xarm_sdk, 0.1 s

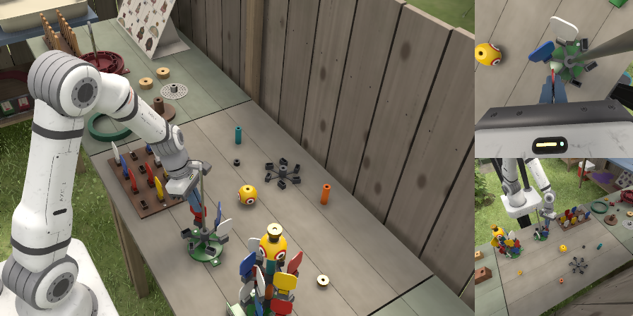R 471 101 969, 19 -28 -94, -83 -56 0, 2. Base. Camera 98 -665 1939, 40 61 -68, 84 -54 1
arm.set_servo_cartesian([471.0, 101.1, 969.1, -180.0, -19.7, -56.0])
arm.set_gripper_position(17)
base.move(0.0, 0.0, 0.0)

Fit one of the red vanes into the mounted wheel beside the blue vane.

arm.set_servo_cartesian([476.2, 99.2, 965.5, -180.0, -19.7, -61.9])
arm.set_gripper_position(2)
